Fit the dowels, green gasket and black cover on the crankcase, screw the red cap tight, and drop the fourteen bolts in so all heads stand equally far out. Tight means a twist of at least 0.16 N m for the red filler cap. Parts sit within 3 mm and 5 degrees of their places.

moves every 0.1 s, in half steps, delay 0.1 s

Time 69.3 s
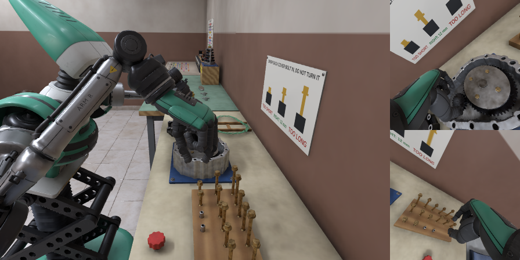C522 R507555350505600499599495488009t515529625i515564625m506544575r490540566l479539560e431562311 L514583443500600500400500495014t517473607i517433607m506456575r490460566l479461560e467568516

L538498433
L527498452
L514498475
hold
hold
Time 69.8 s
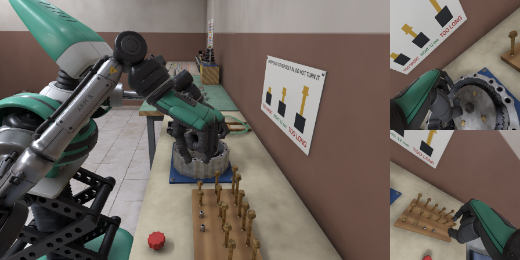C522 R507555350505600499599495488009t515529625i515564625m506544575r490540566l479539560e431562311 L521583431499600500400499495014t517473607i517433607m506456575r490460566l479461560e470566505

hold
hold
L526500501
L556500502e503486487
L581500503e507480477
L590498502
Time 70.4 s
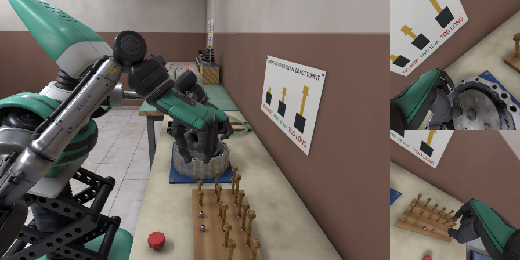C522 R507555350505600499599495488009t515529625i515564625m506544575r490540566l479539560e431562311 L528583431499600500400499495014t517473607i517433607m506456575r490460566l479461560e471563503

L577500502
L557498501
L530498502
hold
hold
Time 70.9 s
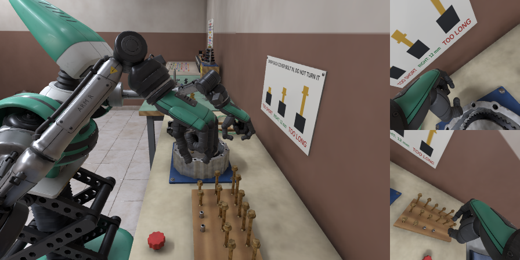C522 R507555350505600499599495488009t515529625i515564625m506544575r490540566l479539560e431562311 L543583432499600500400499495014t517473607i517433607m506456575r490460566l479461560e472562497

hold
hold
L511500525
L524500552
L536500575
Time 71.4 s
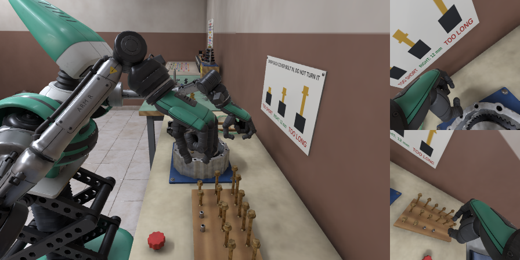C522 R507555350505600499599495488009t515529625i515564625m506544575r490540566l479539560e431562311 L545583436500600500400500495014t517473607i517433607m506456575r490460566l479461560e471562500

L538500582
L533498572
L526498553
L514498527
Le499490507
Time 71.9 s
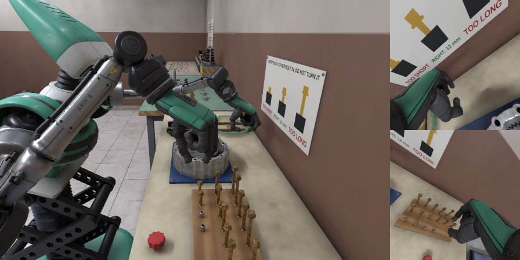C522 R507555350505600499599495488009t515529625i515564625m506544575r490540566l479539560e431562311 L552583451500600500400500495014t517473607i517433607m506456575r490460566l479461560e470563507

hold
hold
hold
hold
L490500528
L479500556
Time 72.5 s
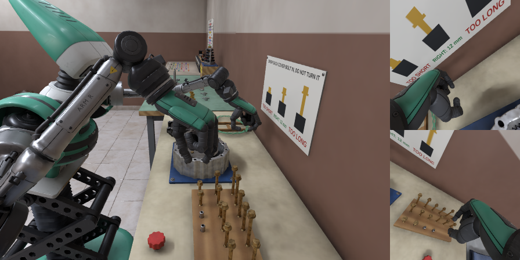C522 R507555350505600499599495488009t515529625i515564625m506544575r490540566l479539560e431562311 L552583451500600500400500495014t517473607i517433607m506456575r490460566l479461560e469562509

L470500585
L468500591
L473500579500500503500
L479500556
L488500529
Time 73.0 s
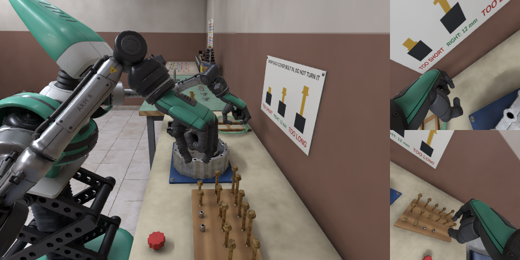C522 R507555350505600499599495488009t515529625i515564625m506544575r490540566l479539560e431562311 L545583471500600500400500495014t517473607i517433607m506456575r490460566l479461560e462566526

hold
hold
hold
hold
L480498517
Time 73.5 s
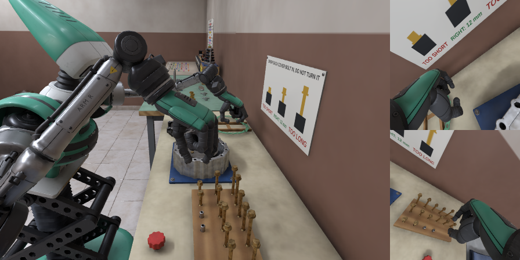C522 R507555350505600499599495488009t515529625i515564625m506544575r490540566l479539560e431562311 L544583473499600500400499495014t517473607i517433607m506456575r490460566l479461560e462566527

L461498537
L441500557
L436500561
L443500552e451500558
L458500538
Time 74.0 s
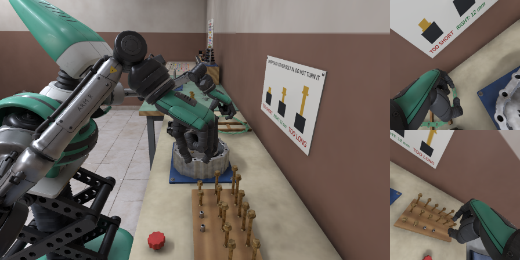C522 R507555350505600499599495488009t515529625i515564625m506544575r490540566l479539560e431562311 L532583485500600500400500495014t517473607i517433607m506456575r490460566l479461560e451568540

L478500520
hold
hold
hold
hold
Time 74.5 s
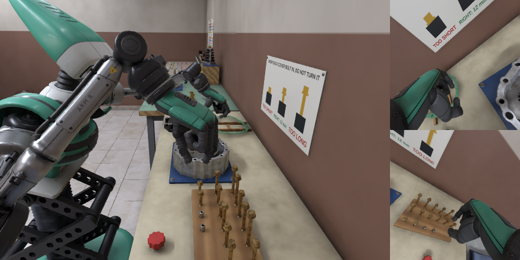C522 R507555350505600499599495488009t515529625i515564625m506544575r490540566l479539560e431562311 L529583488499600500400500495014t517473607i517433607m506456575r490460566l479461560e449567543

hold
R502502501500512500500 L500484521t500499499i500501500
R504506501500522500500 L501470545
R506508502500532500500 L503462574t500499500
R504508501500538500500 L505466590
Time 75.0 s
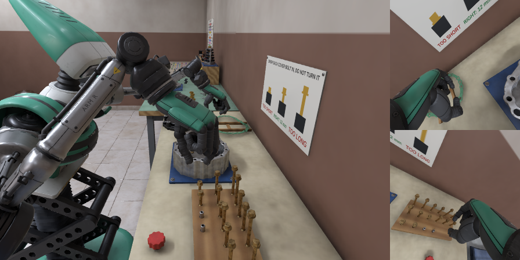C522 R508556350504600499597495475009t515529625i515564625m506544575r490540566l479539560e434563312 L529579495499600500400499495013t517473606i517433607m506456575r490460566l479461560e446566545

R507510501500542500500e521490510 L506478602
R507510501500542500500e516478509 L505490606
R507510501498540499500e518478510 L504496603
R507512501500540500500e515472507 L502500596
R508512499500540500500e509456505 L504500576
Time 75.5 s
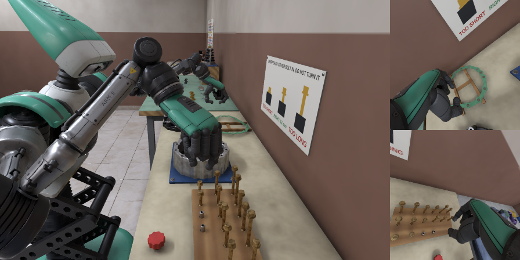C522 R510559351504600497582495443009t515529625i515564625m506544575r490540566l479539560e438559315 L530576521500600500400500495013t517472606i517433607m506456575r490460566l479461560e436564552

R508510499500542500500e503444503 L503498555
R507510501500542500500e500434506 L501498527
R507514498500540500500e502436510 L499498510e492492504
R506528500500538500500e504450511 Le500492500
R504554498499536502500e509478511
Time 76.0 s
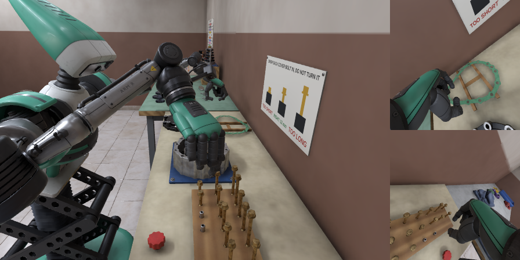C522 R512563351503600496557495418009t515529625i515564625m506544575r490540566l479539560e439545316 L530576528500600500400500495013t517472606i517433607m506456575r490460566l479461560e434563554

R506576500499526502500e506502502
R503592500500514500500e498518496
R498600499e492526491
R498594499
R500580500
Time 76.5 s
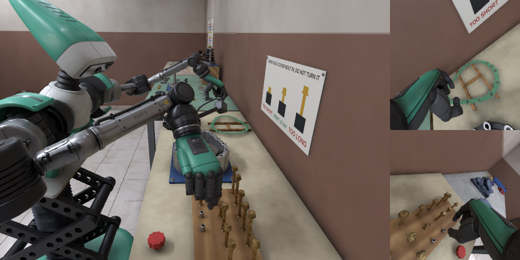C522 R512585350502600496546495411009t515529625i515564625m506544575r490540566l479539560e439548316 L530576528500600500400500495013t517472606i517433607m506456575r490460566l479461560e434563554

R499562502
R499534502
hold
hold
hold
hold
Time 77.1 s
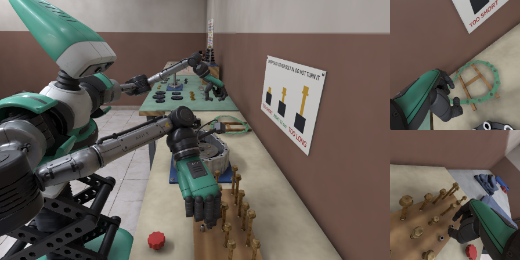C522 R512593351502600496546495411009t515529625i515564625m506544575r490540566l479539560e438551315 L530576528500600500400500495013t517472606i517433607m506456575r490460566l479461560e434563554

R495506496
R491514492
R491518492
R495516496
hold
hold
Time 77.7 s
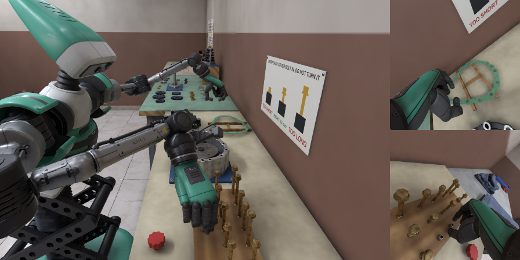C522 R511596349502600496546496411009t515529625i515564625m506544575r490540566l479539560e437552314 L530576528500600500400500495013t517472606i517433607m506456575r490460566l479461560e434563554

hold
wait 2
R500500500t500507500i500497501
hold
Rt500507499i500495500
Rt500506500i501493500
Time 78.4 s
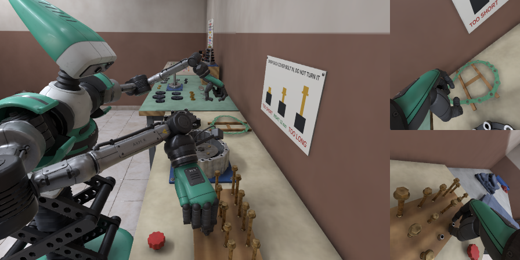C522 R511597349502600496546495411001t515536625i515561626m506543574r490540566l479539560e437552314 L530576528500600500400500495013t517472606i517433607m506456575r490460566l479461560e434563554

Rt500505500i501494500
Rt500502499i500497499
Rt501506497i501494497m500500498r500500498l500500498
Rt501508497i501493497m500500497r500500497l501500497
Rt501509497i501492498m500500497
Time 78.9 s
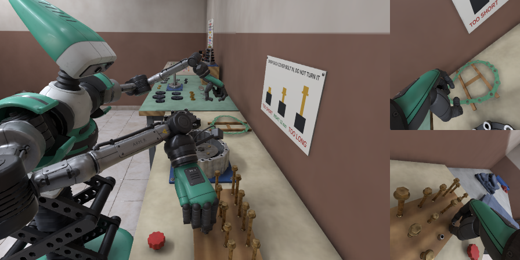C522 R511597349502600496546496411000t515537624i516558625m506544573r490540564l479539558e437552314 L530576528500600500400500495013t517472606i517433607m506456575r490460566l479461560e434563554

Rm500500497r500500497l501501497
Rm500500497r500500497
Rm500500497l500500498
Rt501508498m500500497r500500497l500500498
R500496500
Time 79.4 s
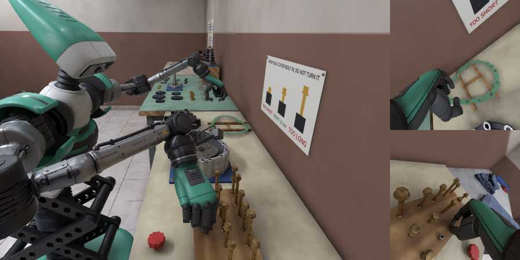C522 R511597349502600496546495411000t515537624i516558626m506544568r490540560l479540555e437552314 L530576528500600500400500495013t517472606i517433607m506456575r490460566l479461560e434563554

R500486500m500500497r500501498l500501498
R500472500
R500454500
R499436502m500501498r499501499l500501499
R499414507500496500500e506470505
